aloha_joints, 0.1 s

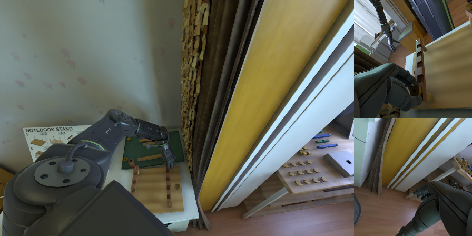R joints -25 38 -33 86 -10 -16 42, 223 -260 733, -9 -3 -100, 95 29 -10, 81, tips 13 -10 103, 18 89 104, 3 90 105, -11 90 102, -24 88 86. L joints 55 45 -109 54 -41 57 48, 402 314 839, 1 0 -100, 38 93 0, 17, tips 12 -24 104, 19 -54 105, 5 -53 104, -9 -36 47, -18 -35 43. Torso joints 923. Base. Head 35 45. Camera 119 47 1596, 58 41 -70, 58 -81 0
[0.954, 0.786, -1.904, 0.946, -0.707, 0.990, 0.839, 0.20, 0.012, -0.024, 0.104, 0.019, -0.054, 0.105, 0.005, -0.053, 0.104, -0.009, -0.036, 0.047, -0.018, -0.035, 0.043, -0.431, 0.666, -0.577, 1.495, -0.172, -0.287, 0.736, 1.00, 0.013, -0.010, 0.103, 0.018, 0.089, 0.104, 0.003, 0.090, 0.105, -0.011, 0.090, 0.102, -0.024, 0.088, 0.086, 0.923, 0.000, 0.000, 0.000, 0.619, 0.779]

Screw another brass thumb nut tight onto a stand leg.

[1.013, 0.610, -1.997, 0.794, -0.932, 1.254, 0.492, 0.02, 0.014, -0.041, 0.099, 0.018, -0.043, 0.102, 0.005, -0.047, 0.102, -0.009, -0.036, 0.047, -0.018, -0.035, 0.042, -0.434, 0.666, -0.575, 1.496, -0.174, -0.287, 0.736, 1.00, 0.013, -0.010, 0.103, 0.018, 0.089, 0.104, 0.003, 0.090, 0.105, -0.011, 0.090, 0.102, -0.024, 0.088, 0.086, 0.923, 0.000, 0.000, 0.000, 0.617, 0.779]
